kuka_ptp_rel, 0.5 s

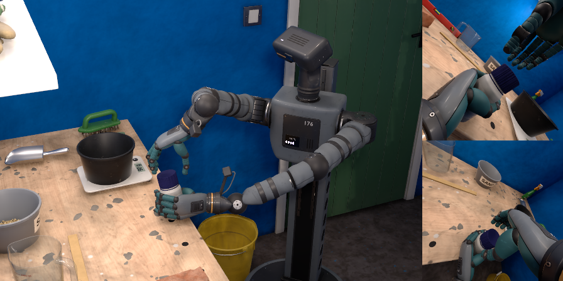R joints 118 20 -97 47 68 -112 87, 562 -258 1048, 0 0 -100, 30 -95 0, 70, tips 15 4 124, 21 89 125, 4 89 125, -12 90 121, -27 92 108. L joints 86 -15 -116 41 77 25 111, 536 -301 948, -22 -98 -3, -97 22 -12, 16, tips 17 -27 121, 22 -66 123, 6 -51 122, -12 -63 122, -26 -85 109. Torso joints 595. Camera 1789 399 1868, -81 -35 -47, -39 92 0

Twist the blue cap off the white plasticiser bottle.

R: PTP_REL {A1 1.30, A2 -2.27, A3 0.21, A4 -3.58, A5 -0.09, A6 -1.22, A7 -1.71}
R: GRIP(69.9)
L: PTP_REL {A1 -10.19, A2 3.19, A3 23.57, A4 6.97, A5 19.90, A6 -9.76, A7 -44.82}
L: GRIP(1.2)
